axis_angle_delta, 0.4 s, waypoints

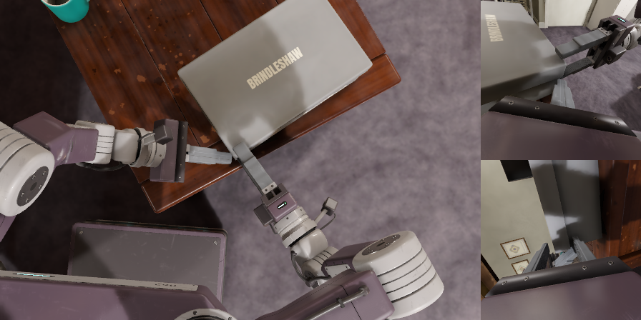R 385 -222 105, 76 62 -19, -15 -11 -98, 57. L 379 -185 74, 1 -82 -57, -100 -2 0, 0. Camera 287 -217 1069, 9 0 -100, 7 -100 1

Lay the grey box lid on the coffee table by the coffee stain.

right position: 0.0 -0.1 0.0; rotation: -0.46 0.09 -0.88 0.1; gripper: 1.7
left position: 0.0 0.0 0.0; rotation: 0.04 -0.84 0.55 0.1
